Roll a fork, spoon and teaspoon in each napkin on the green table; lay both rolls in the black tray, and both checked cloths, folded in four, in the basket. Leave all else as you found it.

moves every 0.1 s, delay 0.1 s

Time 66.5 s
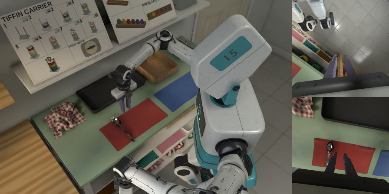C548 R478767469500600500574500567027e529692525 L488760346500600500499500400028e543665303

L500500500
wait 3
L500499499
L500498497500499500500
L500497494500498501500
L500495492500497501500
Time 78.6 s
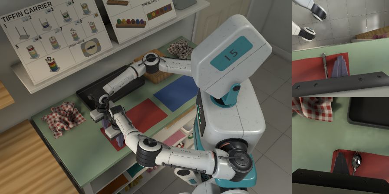C548 R451789453499600499576501565000e512706495 L473789427499600500424499435000e507699364

R501505502
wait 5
R502504502
hold
hold
R501505502 L501503501
hold
hold
L501504500
R502504502
hold
hold
hold
R501505502
hold
hold
R501504502
hold
hold
hold
hold
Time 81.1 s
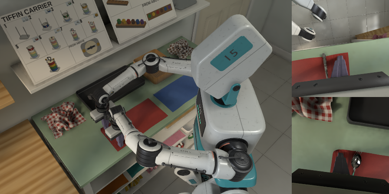C548 R451789453499600500576501565000e512706495 L473789427499600500424500435000e507699364

R501505501
hold
hold
R501504502
hold
hold
hold
R501505502
hold
hold
hold
hold
R501504502
hold
hold
R501505502
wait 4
R501504502
hold
hold
R501505502
hold
hold
hold
R501504502
hold
hold
R501503502 L501502501
R501501501500500499508 L501500501500500499509
R501498501 L501498500
R501496500501500499531 L500497500500500500531
R500497498 L498497499501500500500
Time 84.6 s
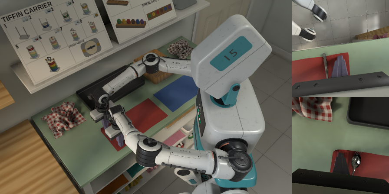C548 R452789453500600500576500565000e512706495 L473789427500600500424500435007e507699364

R500499497501500499536 L496499499501500499516
R500500497 L496500499
L498501500
R500500499
hold
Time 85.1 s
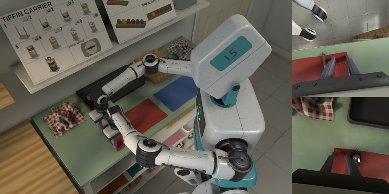C548 R452788452501600501576498565044e512706493 L472788427501600501424501435044e507699364

hold
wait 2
R497501498501500499500 L497500498501500498500
R495502496502500498500 L495500496502500498500
R496501496502500498500 L496501496502500499500
R499500499
